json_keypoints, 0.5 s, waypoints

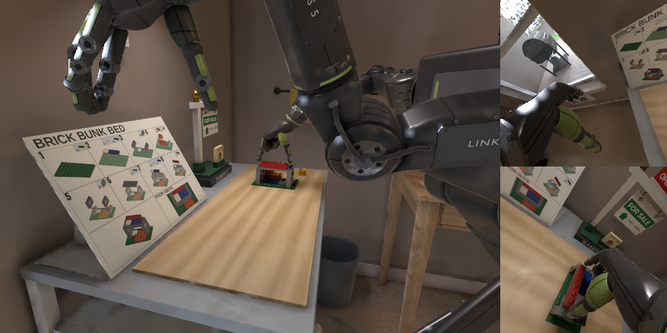R 340 -488 113, 1 2 -100, 91 -41 0, 69, tips 15 -13 123, 15 99 126, 6 45 62, -10 43 56, -22 42 51. L 582 135 337, 0 0 -100, -100 0 0, 96, tips 15 12 123, 21 -106 124, 4 -106 125, -13 -107 122, -28 -104 102. Base. Camera 510 443 348, -9 -96 -27, -100 9 0
{"right": {"points": [338.3, -490.4, 233.2, 299.1, -469.8, 113.0, 380.8, -506.2, 113.4], "thumb": [14.8, -12.6, 122.6], "index": [15.3, 98.5, 125.9], "middle": [6.2, 45.1, 62.4], "ring": [-10.1, 43.4, 55.6], "little": [-22.0, 42.2, 51.0]}, "left": {"points": [582.3, 134.4, 457.1, 524.0, 134.7, 337.2, 640.0, 134.7, 336.9], "thumb": [15.0, 12.0, 123.1], "index": [21.1, -105.6, 124.2], "middle": [3.9, -106.2, 125.3], "ring": [-12.6, -106.9, 121.5], "little": [-28.2, -104.4, 102.2]}, "base": [0.0, 0.0, 0.000]}

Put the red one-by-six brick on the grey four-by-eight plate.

{"right": {"points": [319.7, -503.8, 322.9, 277.5, -482.2, 203.7, 360.6, -519.2, 202.3], "thumb": [15.2, -13.2, 122.3], "index": [15.2, 104.5, 124.0], "middle": [6.2, 43.3, 72.3], "ring": [-10.0, 40.5, 62.8], "little": [-21.6, 39.9, 55.6]}, "left": {"points": [581.7, 134.7, 457.2, 523.5, 135.0, 337.3, 639.5, 135.0, 337.2]}, "base": [0.0, -0.1, 0.000]}
